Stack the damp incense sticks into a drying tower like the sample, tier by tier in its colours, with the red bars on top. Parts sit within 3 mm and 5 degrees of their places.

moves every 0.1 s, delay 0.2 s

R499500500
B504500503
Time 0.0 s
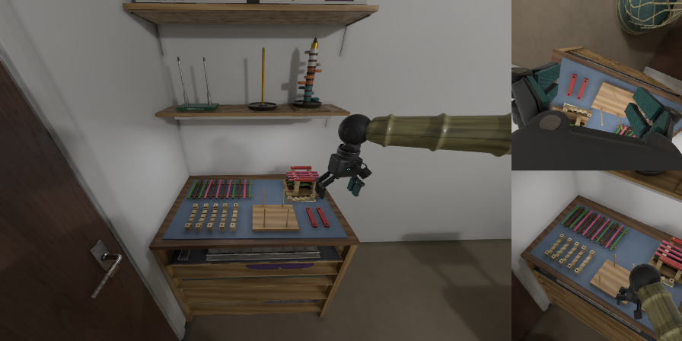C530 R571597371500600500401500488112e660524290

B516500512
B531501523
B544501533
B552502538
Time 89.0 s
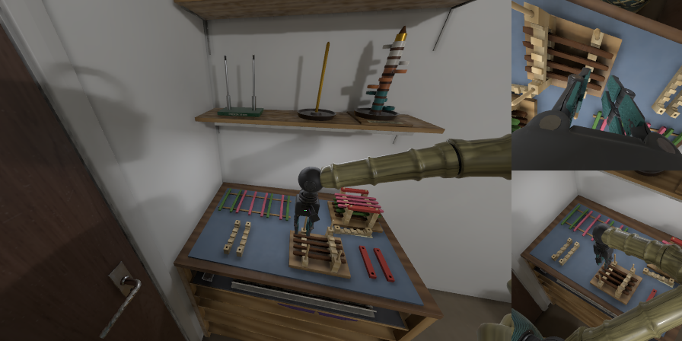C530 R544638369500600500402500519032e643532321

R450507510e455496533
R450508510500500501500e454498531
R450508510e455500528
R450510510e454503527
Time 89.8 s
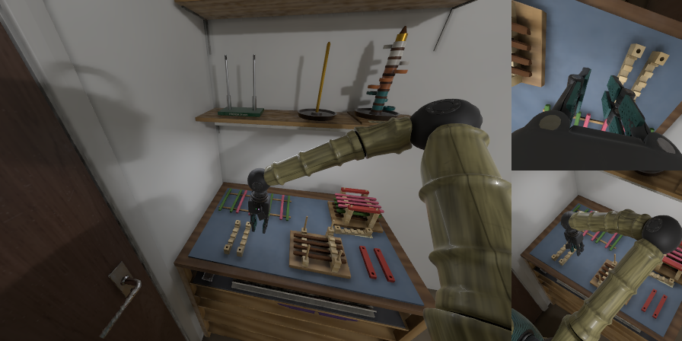C530 R501645377501600500402501520032e603529348

R482516504e481509510
R493515502e492509506
R499512500
R500507500
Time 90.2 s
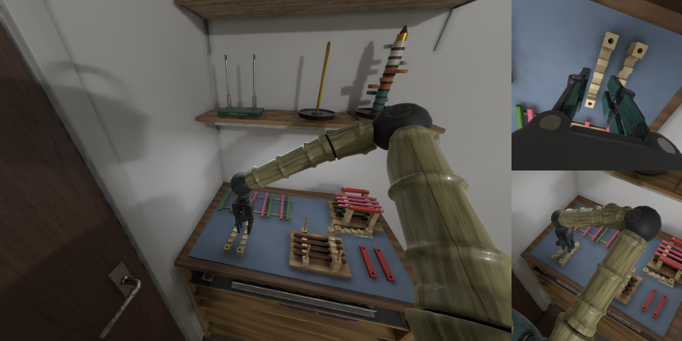C530 R487652379500600500402501520032e589533354

R500503500
hold
hold
R500507500
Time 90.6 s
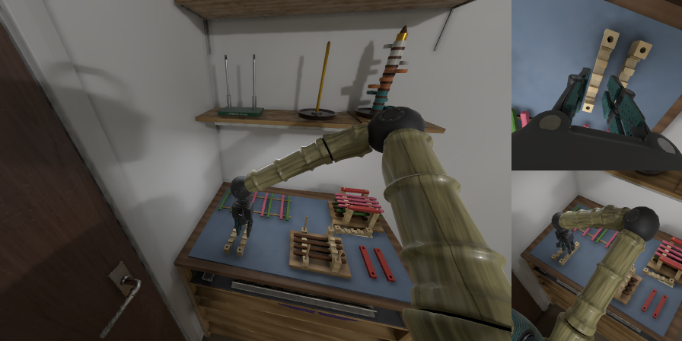C530 R486655379500600500402500520032e587535355

R499515500500501500500
R499521500e495512506
R500523500e495515507
R501519500e496511505
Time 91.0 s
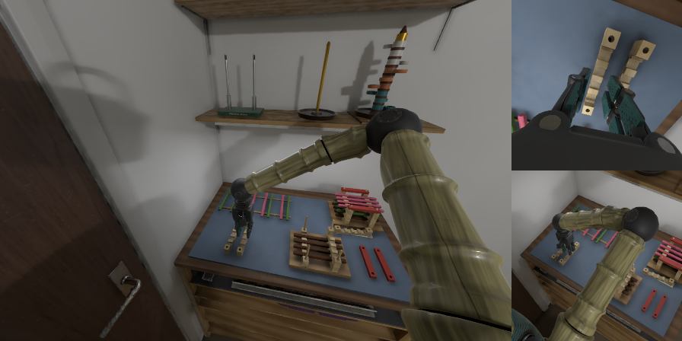C530 R486659380500600500402500521032e586536356

R500513500e497507503
R499508499e498505502
R500505500
R500503500
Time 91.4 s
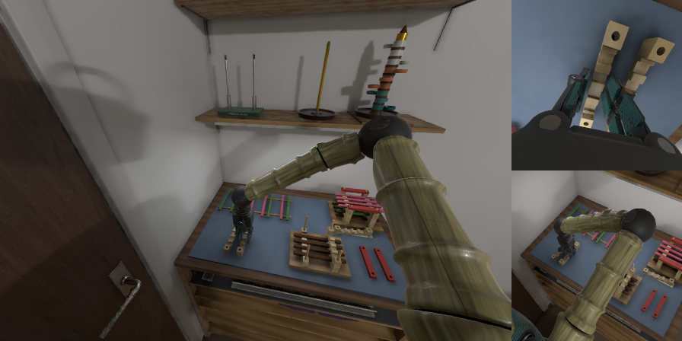C530 R486667379500600500402500521032e584541358

hold
hold
R500499500500500500486
hold
